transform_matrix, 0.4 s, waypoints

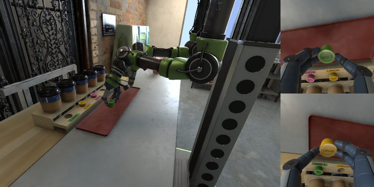R 444 -155 77, 17 4 -98, -24 97 0, 30, tips 0 -24 145, 12 24 146, -12 24 146. L 449 162 79, 17 -5 -98, 25 97 -1, 31, tips 0 24 145, 12 -24 147, -12 -24 146. Base. Camera 166 746 438, 20 -88 -43, -96 -26 7
right matrix: -0.955 -0.244 0.170 0.444 -0.240 0.970 0.041 -0.155 -0.175 -0.002 -0.985 0.077; gripper: 0.030; thumb: 0.000 -0.024 0.145; index: 0.012 0.024 0.146; middle: -0.012 0.024 0.146
left matrix: -0.953 0.253 0.167 0.449 0.248 0.968 -0.050 0.162 -0.174 -0.006 -0.985 0.079; gripper: 0.031; thumb: 0.000 0.024 0.145; index: 0.012 -0.024 0.147; middle: -0.012 -0.024 0.146
base: 0.000 0.000 0.000

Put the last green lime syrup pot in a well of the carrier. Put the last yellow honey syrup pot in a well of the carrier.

right matrix: -0.955 -0.244 0.169 0.567 -0.240 0.970 0.040 -0.071 -0.173 -0.002 -0.985 0.079; gripper: 0.016; thumb: 0.000 -0.014 0.142; index: 0.012 0.015 0.144; middle: -0.012 0.015 0.144
left matrix: -0.965 0.195 0.175 0.569 0.193 0.981 -0.030 0.258 -0.178 0.005 -0.984 0.079; gripper: 0.017; thumb: 0.000 0.015 0.142; index: 0.012 -0.015 0.144; middle: -0.012 -0.015 0.144
